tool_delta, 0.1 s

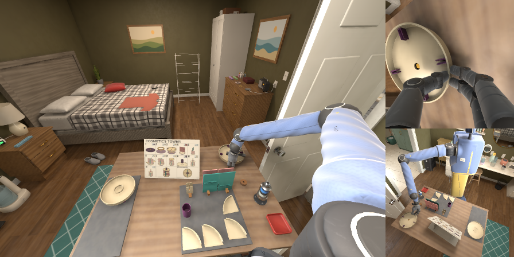R 294 864 774, 8 94 33, -24 34 -91, 0, tips 0 -12 176, 15 9 177, -15 8 177. Head -26 34. Camera 912, -1 57 82, 100 2 0

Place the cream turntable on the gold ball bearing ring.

R500502502501500500500t500526485i500481490m500480491
